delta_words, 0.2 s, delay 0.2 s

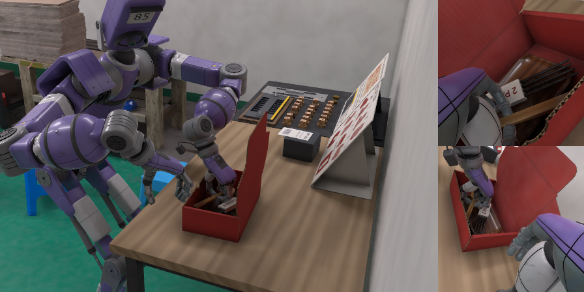R -107 590 946, 0 100 0, 88 0 47, 52, tips 15 14 124, 21 80 125, 4 80 125, -13 81 122. L 23 741 1177, -7 100 4, -83 -8 56, 1, tips 15 -34 106, 20 -55 106, 6 -45 63, -10 -43 56. Base. Camera 764, 2 43 90, 100 -4 0

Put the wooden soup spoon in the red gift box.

R right 1 down 1 near 1 tipaway 0 open 1t500500500i500500500m500500500r500500500 L down 7 away 1 tipaway 0 open 4t502503501i500496501m500500500r500500501 B500500500
